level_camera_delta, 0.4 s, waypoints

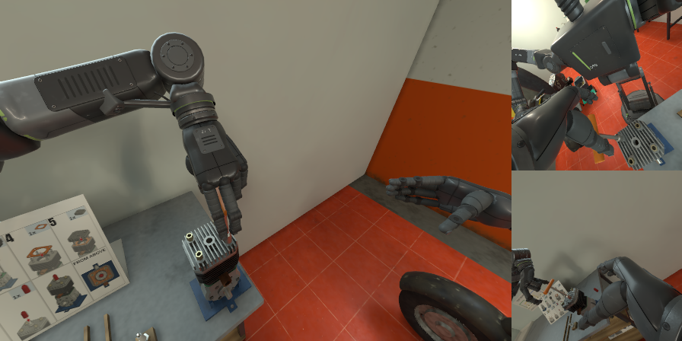R 303 268 252, -97 17 -14, -14 6 99, 96, tips 15 -12 123, 21 106 124, 4 106 125, -13 107 122, -28 104 102. L -71 251 226, 0 100 1, -52 -1 85, 94, tips 15 8 124, 24 -102 125, 6 -101 125, -10 -40 66, -21 -39 59. Base. Camera 639, 0 61 80, 100 0 0

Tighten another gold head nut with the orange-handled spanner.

R501501501t500500500m500500500r500500500 L545501516500500500501t500500500i500500500m500500500r500500500l501500499 B500500500
